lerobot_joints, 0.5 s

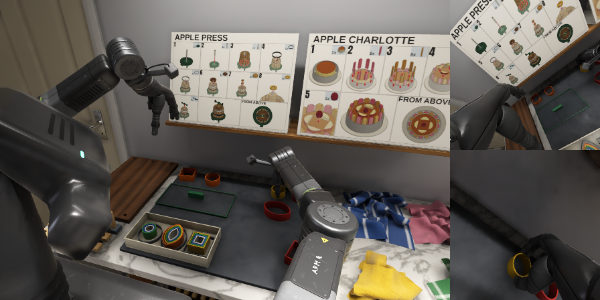R joints 86 17 -84 43 61 -51 34, 745 -169 903, 7 0 -100, 100 0 7, 46, tips 15 15 125, 24 76 126, 7 76 126, -10 40 66, -21 39 59. L joints 112 32 -71 84 74 -98 49, 554 152 1205, 0 0 -100, -100 0 0, 96, tips 15 12 123, 23 -106 124, 6 -106 125, -10 -40 66, -21 -39 60. Torso joints 269. Base. Camera -76 -231 1505, 83 27 -48, 30 -95 -2
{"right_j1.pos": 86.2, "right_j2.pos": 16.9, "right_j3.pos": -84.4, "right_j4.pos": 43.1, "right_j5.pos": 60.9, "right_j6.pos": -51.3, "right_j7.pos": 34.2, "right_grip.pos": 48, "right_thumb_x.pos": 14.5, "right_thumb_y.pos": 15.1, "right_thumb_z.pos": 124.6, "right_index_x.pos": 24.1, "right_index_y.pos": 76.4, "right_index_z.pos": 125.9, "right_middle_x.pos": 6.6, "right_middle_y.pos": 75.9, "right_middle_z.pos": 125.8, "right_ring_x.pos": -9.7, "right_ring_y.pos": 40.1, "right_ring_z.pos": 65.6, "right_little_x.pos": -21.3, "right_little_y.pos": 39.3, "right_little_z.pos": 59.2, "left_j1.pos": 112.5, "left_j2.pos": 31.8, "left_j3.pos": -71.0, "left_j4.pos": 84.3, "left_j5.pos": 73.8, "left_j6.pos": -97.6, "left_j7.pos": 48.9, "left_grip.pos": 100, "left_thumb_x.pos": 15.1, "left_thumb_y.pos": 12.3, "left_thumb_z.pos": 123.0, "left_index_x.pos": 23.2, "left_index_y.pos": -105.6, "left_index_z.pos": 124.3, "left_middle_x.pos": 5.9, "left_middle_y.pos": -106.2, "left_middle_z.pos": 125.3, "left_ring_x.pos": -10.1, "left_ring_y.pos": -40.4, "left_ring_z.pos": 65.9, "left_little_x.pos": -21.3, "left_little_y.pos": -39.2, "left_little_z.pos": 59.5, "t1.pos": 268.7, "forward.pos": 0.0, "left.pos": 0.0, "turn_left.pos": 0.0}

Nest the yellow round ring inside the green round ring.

{"right_j1.pos": 88.9, "right_j2.pos": 17.9, "right_j3.pos": -83.2, "right_j4.pos": 45.9, "right_j5.pos": 61.3, "right_j6.pos": -55.2, "right_j7.pos": 34.1, "right_grip.pos": 31, "right_thumb_x.pos": 15.8, "right_thumb_y.pos": 34.1, "right_thumb_z.pos": 121.5, "right_index_x.pos": 22.7, "right_index_y.pos": 66.6, "right_index_z.pos": 124.4, "right_middle_x.pos": 6.0, "right_middle_y.pos": 67.6, "right_middle_z.pos": 123.4, "right_ring_x.pos": -9.7, "right_ring_y.pos": 40.0, "right_ring_z.pos": 60.8, "right_little_x.pos": -20.8, "right_little_y.pos": 39.3, "right_little_z.pos": 56.1, "left_j1.pos": 112.5, "left_j2.pos": 31.9, "left_j3.pos": -70.9, "left_j4.pos": 84.4, "left_j5.pos": 73.8, "left_j6.pos": -97.6, "left_j7.pos": 48.9, "left_grip.pos": 100, "left_thumb_x.pos": 15.1, "left_thumb_y.pos": 12.0, "left_thumb_z.pos": 123.1, "left_index_x.pos": 23.1, "left_index_y.pos": -105.7, "left_index_z.pos": 124.2, "left_middle_x.pos": 6.0, "left_middle_y.pos": -106.2, "left_middle_z.pos": 125.3, "left_ring_x.pos": -10.4, "left_ring_y.pos": -40.6, "left_ring_z.pos": 66.1, "left_little_x.pos": -21.0, "left_little_y.pos": -39.3, "left_little_z.pos": 59.5, "t1.pos": 268.7, "forward.pos": -0.1, "left.pos": -0.1, "turn_left.pos": 0.0}
